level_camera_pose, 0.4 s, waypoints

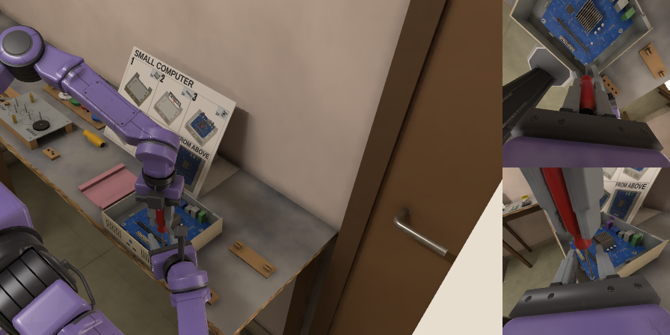R -139 885 742, -40 31 86, 91 1 42, 36. L -136 816 738, -1 100 0, 99 1 -10, 24. Base. Camera 974, 5 66 75, 100 -8 0
R465721435460531586591501542036 L466704435499600500599501490024 B500500500

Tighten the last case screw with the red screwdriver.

L466704434499600499599501490012
